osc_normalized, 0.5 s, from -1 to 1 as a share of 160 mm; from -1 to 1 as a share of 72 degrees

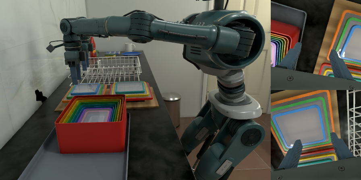R 619 -157 161, 0 0 -100, 2 -100 0, 61. L 616 65 160, 0 0 -100, 1 -100 0, 60. Base. Camera 394 948 415, -2 -94 -33, -100 3 -3

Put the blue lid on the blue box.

[0.000, 0.000, 0.000, 0.000, 0.000, 0.000, -0.11, 0.000, 0.000, 0.000, 0.000, 0.000, 0.000, -0.10, 0.000, -0.356, 0.001]
